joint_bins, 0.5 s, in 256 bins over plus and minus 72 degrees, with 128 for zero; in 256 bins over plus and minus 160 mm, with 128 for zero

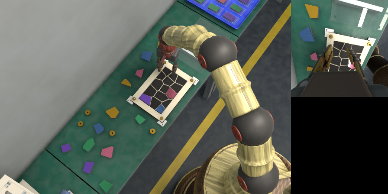R joints 41 32 30 79 0 39 49, 507 -409 62, -1 1 -100, -100 0 1, 52. Torso joints 252. Base. Camera 261 308 1520, 18 -34 -92, -92 -40 -3

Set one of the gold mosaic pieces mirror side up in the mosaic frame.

133 159 111 90 128 152 108 101 128 128 128 128
